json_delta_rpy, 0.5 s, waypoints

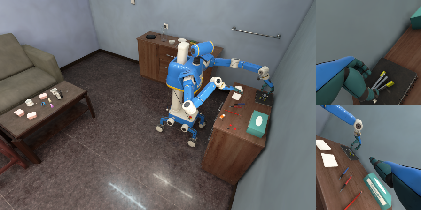R 466 -197 448, 27 11 -96, 88 37 29, 30, tips 55 104 74, 27 144 97, 5 154 102. L 771 163 371, 0 0 -100, -98 19 0, 46, tips 15 -16 124, 21 -77 125, 4 -78 125. Base. Camera 496 -1564 1427, -37 64 -68, 86 50 1

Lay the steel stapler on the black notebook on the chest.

{"right": {"position": {"x": -0.1, "y": 0.3, "z": 0.1}, "rotation": {"roll": -0.1, "pitch": 0.0, "yaw": 0.0}, "thumb": {"thumb_x": 0.1, "thumb_y": 0.0, "thumb_z": 0.0}, "index": {"index_x": -0.2, "index_y": -0.5, "index_z": 0.1}, "middle": {"middle_x": 0.1, "middle_y": 0.0, "middle_z": 0.1}}, "left": {"position": {"x": -69.4, "y": 0.9, "z": 58.9}, "rotation": {"roll": 0.0, "pitch": 0.1, "yaw": 0.0}, "thumb": {"thumb_x": 0.0, "thumb_y": -0.1, "thumb_z": 0.0}, "index": {"index_x": 0.0, "index_y": 0.1, "index_z": 0.0}}, "base": {"forward": 0.0, "left": 0.1, "turn_left": 0.0}}
